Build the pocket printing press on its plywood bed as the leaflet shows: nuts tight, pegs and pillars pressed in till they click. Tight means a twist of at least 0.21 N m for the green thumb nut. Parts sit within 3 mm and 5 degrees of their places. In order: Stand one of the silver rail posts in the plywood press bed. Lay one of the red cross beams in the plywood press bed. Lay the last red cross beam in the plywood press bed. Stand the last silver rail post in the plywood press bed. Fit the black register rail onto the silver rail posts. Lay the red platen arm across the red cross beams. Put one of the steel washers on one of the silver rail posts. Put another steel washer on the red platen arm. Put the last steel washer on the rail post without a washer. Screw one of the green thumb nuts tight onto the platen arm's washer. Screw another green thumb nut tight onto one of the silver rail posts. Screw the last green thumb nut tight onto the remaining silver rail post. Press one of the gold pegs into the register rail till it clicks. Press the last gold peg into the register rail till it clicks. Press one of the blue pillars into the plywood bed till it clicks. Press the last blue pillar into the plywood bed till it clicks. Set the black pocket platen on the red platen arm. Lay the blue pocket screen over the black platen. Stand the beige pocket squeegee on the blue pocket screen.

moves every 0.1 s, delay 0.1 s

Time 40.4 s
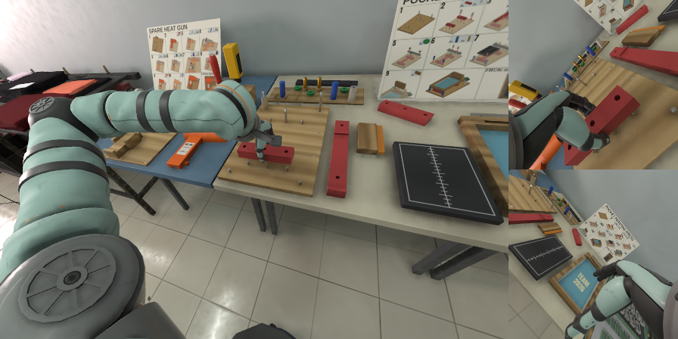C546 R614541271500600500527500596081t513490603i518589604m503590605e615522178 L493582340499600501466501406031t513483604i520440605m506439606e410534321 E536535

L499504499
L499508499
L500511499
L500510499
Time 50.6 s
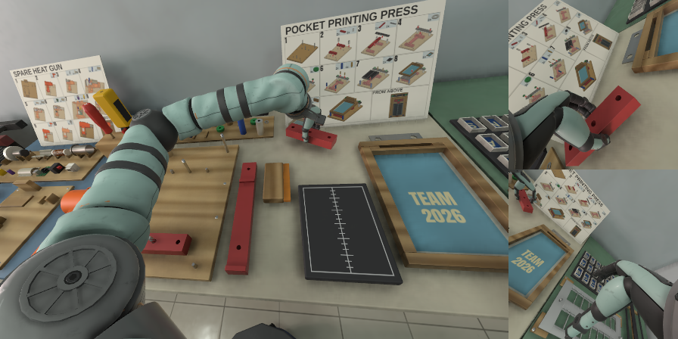C546 R614541271500600500527500596081t513490603i518589604m503590605e615522178 L526589362500600500439500421031t513484604i520440605m505440605e437551332 E536535

hold
hold
hold
L495487498
L488476497500498500500
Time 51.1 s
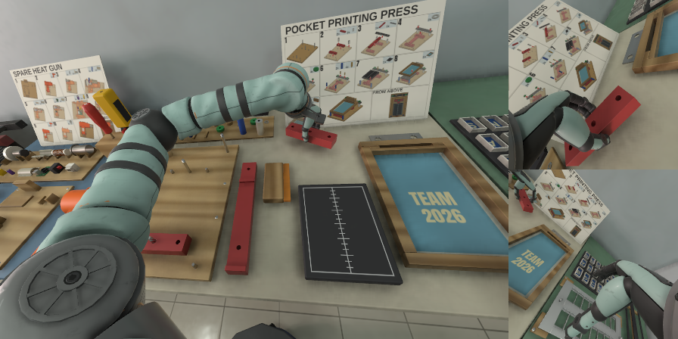C546 R614541271500600500527500596081t513490603i518589604m503590605e615522178 L526588362500600500439500421031t513484604i520440605m505440605e437551332 E536535

L473472494500495500500
L460474491500493500500
L454475490500492500500
L452476490500492500500
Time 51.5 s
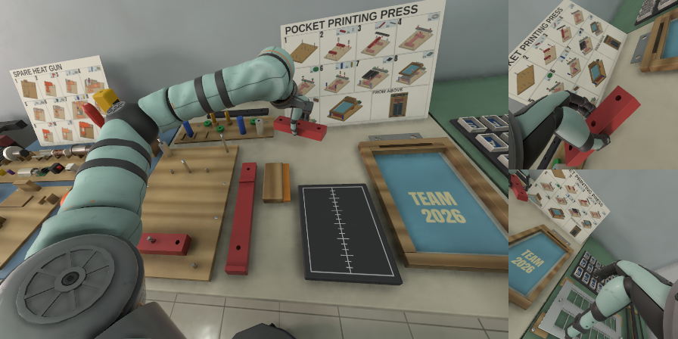C546 R614541271500600500527500596081t513490603i518589604m503590605e614522178 L515578359500600500444500417031t513484604i520440605m505440605e428544329 E536535

L451480490500491500500
L451484490499491501500
L450489489499491501500
L449494489499491501500
